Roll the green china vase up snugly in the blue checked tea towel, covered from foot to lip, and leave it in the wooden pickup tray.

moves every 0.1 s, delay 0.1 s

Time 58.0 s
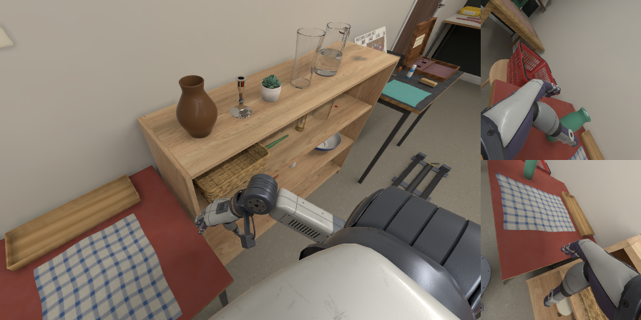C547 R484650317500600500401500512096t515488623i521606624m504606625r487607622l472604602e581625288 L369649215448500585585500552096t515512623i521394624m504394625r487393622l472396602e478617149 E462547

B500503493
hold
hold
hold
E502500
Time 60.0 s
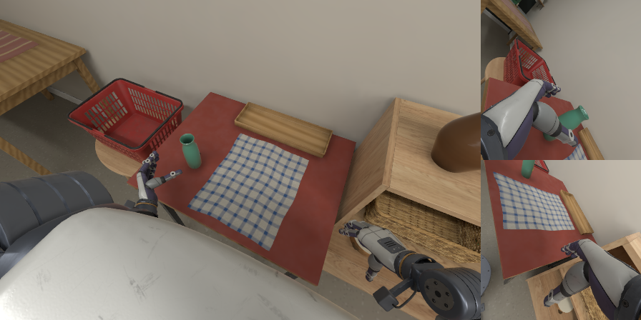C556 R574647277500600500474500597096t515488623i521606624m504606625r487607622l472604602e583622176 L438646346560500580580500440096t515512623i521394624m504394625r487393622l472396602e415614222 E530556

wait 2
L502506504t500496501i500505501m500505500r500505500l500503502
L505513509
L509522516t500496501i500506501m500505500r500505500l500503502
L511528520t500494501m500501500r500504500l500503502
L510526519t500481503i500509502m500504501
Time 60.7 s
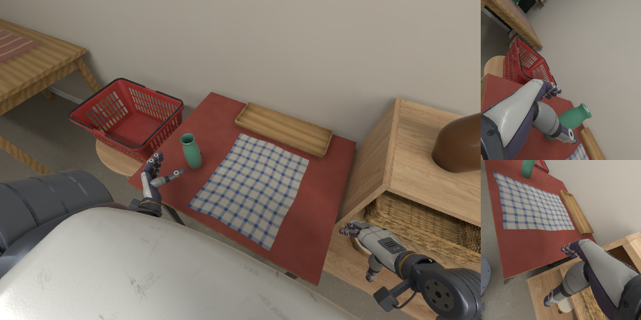C556 R574647277500600500474500597096t515488623i521606624m504606625r487607622l472604602e583622176 L440653351560500580580500440092t515508624i521401626m504399625r488399622l472399604e417619229 E530556

L507519514t500492501i500503500m500503500
L504509506t500484501i500508501m500506500
L501503501t500503499i500498499m500501499
Lt500511498i500494499m500498500
hold
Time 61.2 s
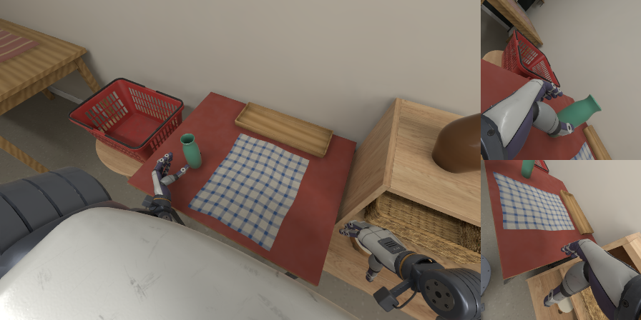C556 R574647277500600500474500597096t515488623i521606624m504606625r487607622l472604602e583622176 L443659356560500580580500440073t515494626i521407626m504404625r488401622l472402606e419622234 E530556

Lm500499500
L504501505t500497500i500504500m500505500r500505500l500505502
L511503514t500495500
L518504523i500504500m500505500r500505500l500505502
L521503527t500496500i500504500m500505500r500505500l500506501
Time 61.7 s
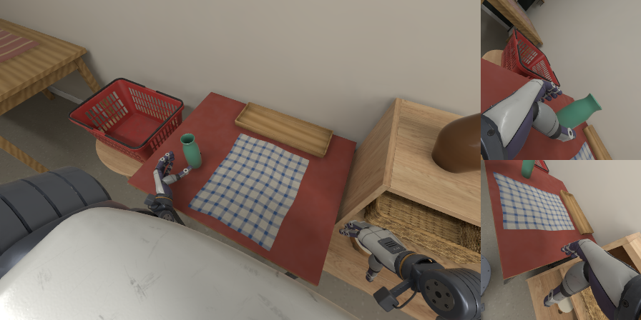C556 R574647277500600500474500597096t515488623i521606624m504606625r487607622l472604602e583622176 L444660358560500580580500440080t515500625i521406626m504406625r488405622l473408608e420624236 E530556

L519502525t500496500i500504500m500505500r500505500l500504500
L514501518t500496500i500504500m500505500r500505500l500502500
L508500510t500496500i500504500m500505500r500505500l499498499
Lt500496500i500504500m500505500r500505500l499497498
Lt500496500i500504500m500505500r500505500l499497498
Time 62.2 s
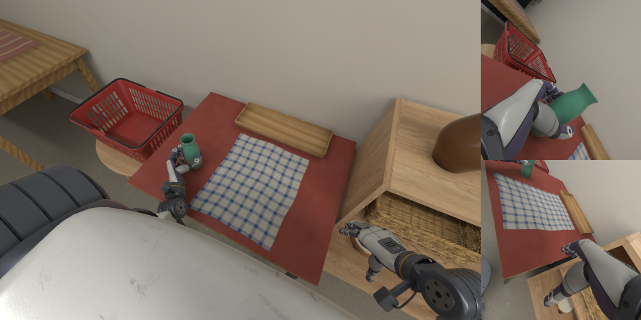C556 R574647277500600500474500597096t515488623i521606624m504606625r487607622l472604602e583622176 L453661368560500580580500440066t515494625i521412626m504414625r488414622l473417611e428629244 E530556

L500500500t500496500i500504500m500505500r500505500l499492498
Lt500496500i500504500m500505500r500505500
Lt500496500i500504500m500505500r500505500
Lt500501500i500505500m499500500r500499500
Li500505500m500499500r500499500
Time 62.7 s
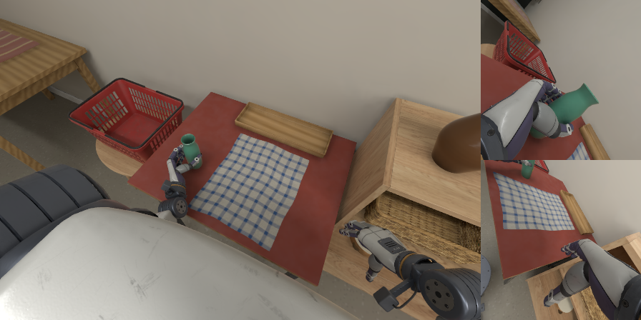C556 R574647277500600500474500597096t515488623i521606624m504606625r487607622l472604602e583622176 L453661368560500580580500440056t515490625i521419626m504420626r488420622l472410609e428629244 E530556

Li500505500
Lt500496500i500502500m500502500
Lt500485499i500506499m500505499r500502500
Lt501475497i500511498m500507499r500503500l500501500
Lt501473496i500513498m500507499r500503500
Lt502473495i500515497m500509498r500504500l500501500
Li499516497m500510498l500502501
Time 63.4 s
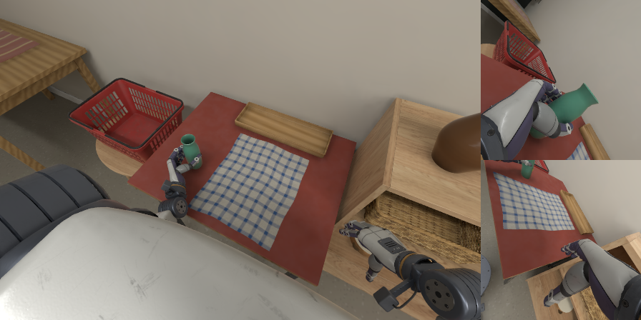C556 R574647277500600500474500597096t515488623i521606624m504606625r487607622l472604602e583622176 L453661368560500580580500440052t515488624i521422625m504421626r488420622l472411609e428629244 E530556

hold
Lr500504499
Lt501473495l500499500
hold
Rt500505501i500495501m500494500r500494500l500496502 L500499500
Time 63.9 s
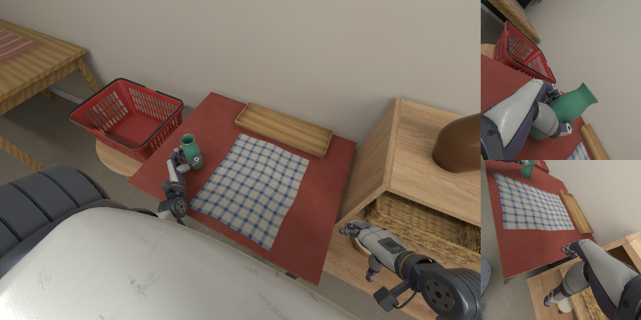C556 R574647277500600500474500597096t515488623i521606624m504606625r487607622l472604602e583622176 L453661369560500580580500440051t516488624i520422625m504421625r487421621l472412610e428629244 E530556

R497501501t500512501i500488501m500488500r500488500l500491505 L500493500
R494503502500501500500t500512501i500486501m500488500r500488500l500493504 L501485500500501501500
R489505504500502500500t500512500i500489500m500488500r500488500l501494503 L505474498499503505500t500473495
R485507505500502500500t500505501i500499500m500499500r500494500l501494502 L511470496498506509500
R482508506500502500500t501520500i500491500m500495500r500495500l500493502 L520480493497511516500
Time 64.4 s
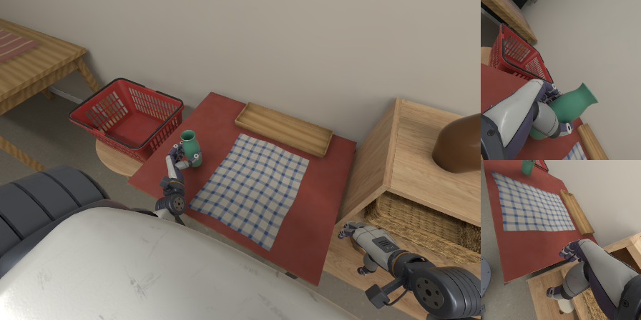C556 R571649278500600500476500597072t515503624i521589626m504591625r488590622l472594607e581623177 L454654368562504578578503437051t516488624i520422625m503421625r487421621l472412610e428628241 E530556

R482508506500503500500t500505500i500498500m500498500 L527494491496515522500
R482508507t501518498i500490500m500493500 L530503490495517525500
R482508506500502500500t499493500i500501500m500497500 L531504490495517525500
R482508506500503500500t499492500 L532505490494517526500
R482508506 L532505490494517526500
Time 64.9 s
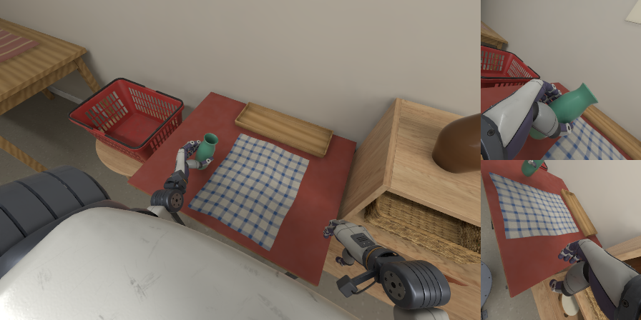C556 R561653282500600499481501598059t515511625i521585626m504586625r488587622l472588609e571628180 L471654362573541555549525417051t515488624i520422625m503421625r487421621l472412610e426626238 E530556

R482508506501502500500 L532504490495517525500
R483508506501503500500 L533504490495517525500
R482508506500503500500 L533504491495517525500t499473495
R482508507500502500500 L534504491495517525500e493504523
R482508507500502500500 L534505490494518525500e483502534
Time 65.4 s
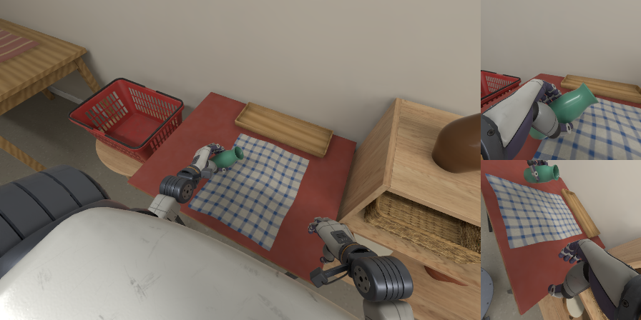C556 R553657285500600500485500599063t514508625i521586626m504586625r488587622l472588609e564630182 L485657357561573532513530406051t515488624i520422625m503421625r487421621l472412610e428628241 E530556

R482508506500503500500 L533505490494517525500e488503538
R482508506 L534505490495517525500
R483508506500502500500e490502505 L535506490495517525500
R483508506500502500500e497502505 L536506490494517525500
R483508506500503500500e497502505 L535508490494517525500
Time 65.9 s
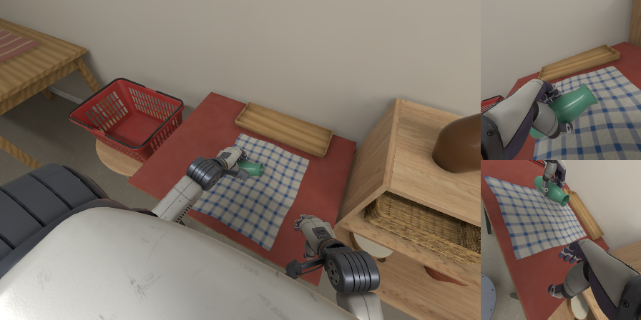C556 R543662289500600500489500599063t514508625i521586626m504586625r488587622l472588609e556632186 L503662350525597508469516406051t515488624i520422625m503421625r487420621l472412610e428631263 E530556

R482508507500503501500e498502506 L531514491495515522500
R482508507500503501500e501502507 L524520492496512518500
R482508506500502500500e505502508 L515525494498507510500
R484508505500502500500e506502508 L506525497
R487506504501502500500e506501507 L500519499
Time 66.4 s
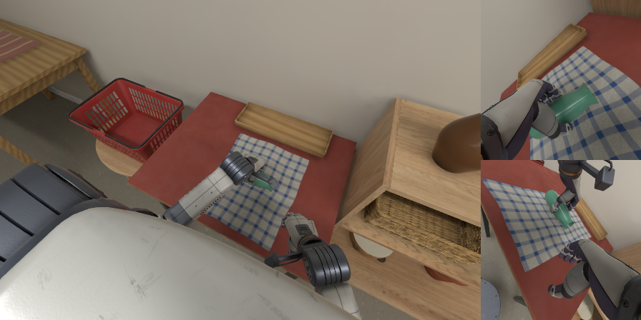C556 R534666292500600499494501600063t514508625i521586626m504586625r488587622l472588609e557633189 L513672346500600500451500413051t515488624i520422625m503421625r487420621l472412610e436633273 E530556

R491504503e505501505 L499509500500500500500
R495502501e503500503 L500503500
hold
hold
hold
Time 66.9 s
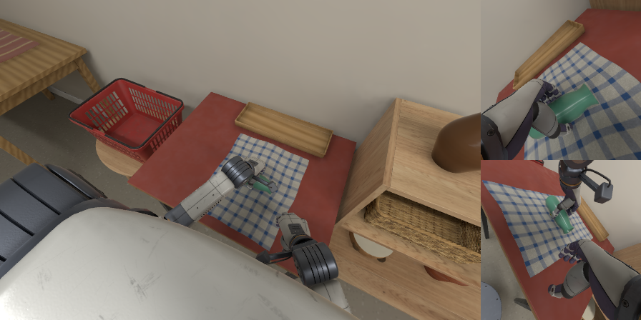C556 R531667293500600500495500600063t514508625i521586626m504586625r488587622l472588609e558633191 L513674347500600501451500413051t514488624i520422625m503421625r487420621l472412610e437633273 E530556

Lt500486498i500508499m501504499r500502500
Lt499500500i500501500m500501500r500500501l500499500
Lt500502500i500498500m500498500r500498500l500498499
Lt500503500i500495500m500496500r500496500l500496499
Lt501505500i500492500m500492500r500493500l500494498
Lt501503500m500494500r500495500l500497499
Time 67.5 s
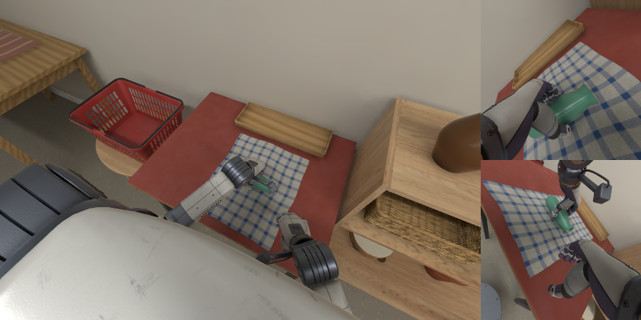C556 R531667293500600500495500600063t514508625i521586626m504586625r488587622l472588609e558633191 L513675346500600500451500413061t514492624i520417625m504417625r487416622l472408608e437633273 E530556

Lt500501500l500502501
Lt500499500l500505502
R499500501 L500496500
R497502503500501500500 L500490500i501500500
R493504505500502500500e495501506 L499479500
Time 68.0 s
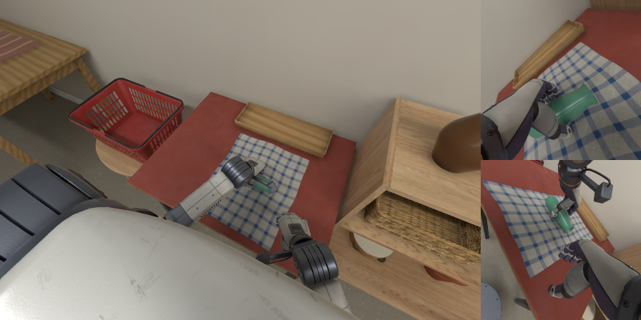C556 R531667293500600500495500600063t514508625i521586626m504586625r488587622l472588609e558633191 L513673346500600500451500413064t515493624i521414625m504413625r487413622l472411609e436633273 E530556

R489506507500503500500e499502510 L496468499500501500500
R487508508500504500500e503502513 L485469494500503500500l500499500
R486509509500504500500e504502515 L469482487500506500500
R486508509500504500500e499502514 L457495481500508500500
R485508509500504500500e491502511 L451501479500509500500
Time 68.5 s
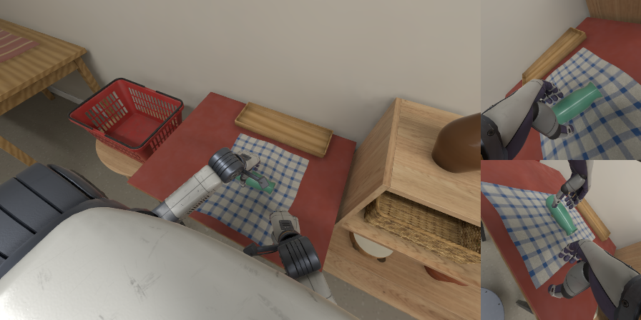C556 R524671297500600500502500600063t514508625i521586626m504586625r488587622l472588609e557634197 L502662342500600501445500416064t515493624i521414625m504413625r487413622l472412609e424630272 E530556

R485508509500504500500e484502509 L450502479500508500500
R485509509500504500500e483501508 L451502479499508500500
R487509508500504500500 L453505480499508500500
R490509506500503500500 L455511481500508500500
R493509504 L462520485500506500500
